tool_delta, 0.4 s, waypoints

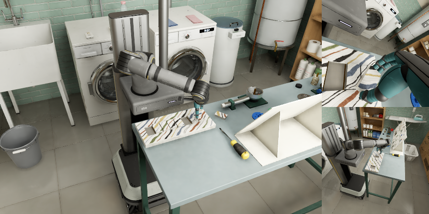R 167 750 941, 1 100 -2, 28 2 96, 52, tips 12 7 105, 18 71 105, 3 72 105. Base. Camera 823, 0 61 79, 100 1 0

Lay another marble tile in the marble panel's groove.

R548483513498501429485t501512500i500493500m500496500 B500500500
